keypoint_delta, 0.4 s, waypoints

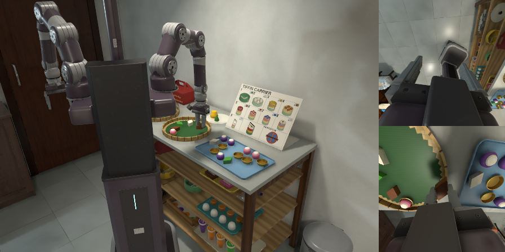R 48 699 1493, 0 100 -1, 81 0 -59, 30. L -717 521 1407, 0 100 0, 90 0 44, 94. Base. Camera 790, -1 43 90, 100 3 0

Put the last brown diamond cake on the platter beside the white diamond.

R488509601508500502491500496 L500500500499500499499499500 B500500500
